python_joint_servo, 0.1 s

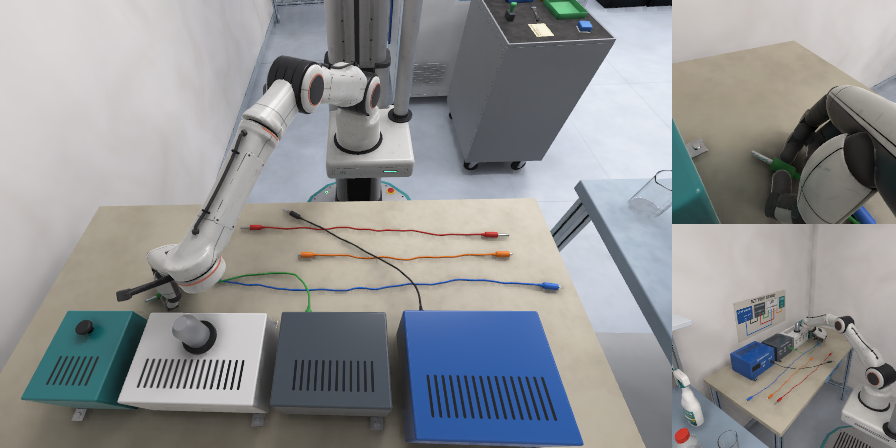R joints 25 52 62 -72 87 119, 656 -481 853, 25 -35 -90, -81 -58 0, 1, tips 25 49 154, 26 81 156, 10 62 94, -14 59 84, -30 58 76. Torso joints 427. Base. Camera 955 -2 1564, -58 -7 -81, -3 100 -6
arm.servo_j([0.441, 0.900, 1.076, -1.258, 1.515, 2.085])
arm.gripper.move(0.001)
arm.move_thumb(0.025, 0.049, 0.154)
arm.move_index(0.026, 0.081, 0.156)
arm.move_middle(0.010, 0.062, 0.094)
arm.move_ring(-0.014, 0.059, 0.084)
arm.move_little(-0.030, 0.058, 0.076)
torso.move(0.427)
base.move(0.000, 0.000, 0.000)

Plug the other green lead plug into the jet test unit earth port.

arm.servo_j([0.441, 0.897, 1.075, -1.258, 1.519, 2.079])
arm.gripper.move(0.000)
arm.move_thumb(0.025, 0.054, 0.152)
arm.move_index(0.027, 0.076, 0.154)
arm.move_middle(0.009, 0.062, 0.094)
